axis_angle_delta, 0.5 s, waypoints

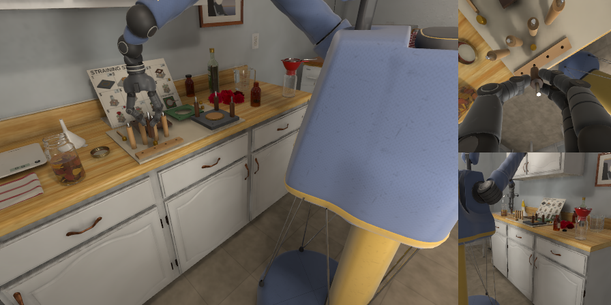R 697 234 1062, -2 -1 -100, -78 -62 2, 12, tips 0 -18 176, 15 16 177, -15 18 178. Base. Camera -37 776 1426, 48 -71 -52, -84 -54 -2

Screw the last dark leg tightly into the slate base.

position: -3.5 -13.0 0.0; rotation: -0.01 0.00 1.00 49.8; gripper: 0.1; thumb: 0.0 1.8 -0.8; index: 0.0 -1.2 -0.5; middle: 0.0 -1.4 -0.6
base: 0.0 0.0 0.0
